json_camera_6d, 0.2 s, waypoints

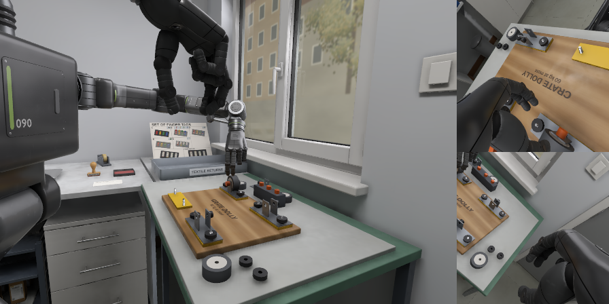R -52 -66 339, -2 99 15, 81 -8 58, 37, tips 15 21 124, 24 72 125, 6 73 125, -10 40 66, -22 39 59. L 10 61 886, -2 96 29, 6 -29 96, 54, tips 15 -12 125, 24 -81 125, 6 -81 125, -10 -40 66, -21 -39 59. Base. Camera 335, 2 -99 -15
{"right": {"position": [-0.052, -0.066, 0.339], "rotation": [-0.583, -0.134, 0.802, 0.813, -0.076, 0.578], "gripper": 0.037, "thumb": [0.015, 0.021, 0.124], "index": [0.024, 0.072, 0.125], "middle": [0.006, 0.073, 0.125], "ring": [-0.010, 0.040, 0.066], "little": [-0.022, 0.039, 0.059]}, "left": {"position": [0.010, 0.061, 0.886], "rotation": [-0.998, -0.032, 0.050, 0.057, -0.289, 0.956], "gripper": 0.054, "thumb": [0.015, -0.012, 0.125], "index": [0.024, -0.081, 0.125], "middle": [0.006, -0.081, 0.125], "ring": [-0.010, -0.040, 0.066], "little": [-0.021, -0.039, 0.059]}, "base": [0.000, 0.000, 0.000]}

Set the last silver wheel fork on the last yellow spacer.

{"right": {"position": [-0.052, -0.066, 0.338], "rotation": [-0.582, -0.136, 0.802, 0.813, -0.072, 0.578], "gripper": 0.037, "thumb": [0.014, 0.021, 0.124], "index": [0.025, 0.071, 0.125], "middle": [0.006, 0.072, 0.125], "ring": [-0.010, 0.040, 0.066], "little": [-0.021, 0.039, 0.059]}, "left": {"position": [0.055, 0.055, 0.930], "rotation": [-0.854, 0.063, -0.516, -0.515, -0.234, 0.825], "gripper": 0.054, "thumb": [0.014, -0.012, 0.125], "index": [0.024, -0.081, 0.125], "middle": [0.006, -0.082, 0.125], "ring": [-0.010, -0.040, 0.064], "little": [-0.021, -0.038, 0.059]}, "base": [0.000, 0.000, 0.001]}
